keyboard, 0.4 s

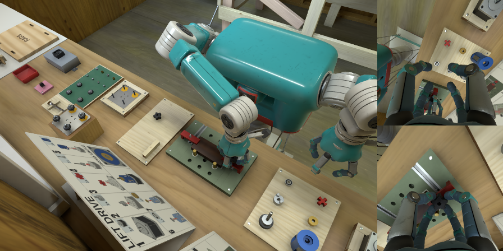R 87 670 374, 1 100 0, -56 0 -83, 24, tips 0 -20 123, 20 0 122, 0 18 122, -19 0 123. L 297 558 289, 0 100 0, 53 0 -85, 46, tips 0 29 123, 29 0 123, 0 -30 123, -29 0 123. Base. Camera 735, -6 79 60, 100 7 0

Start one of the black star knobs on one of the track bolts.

R> e50 x15
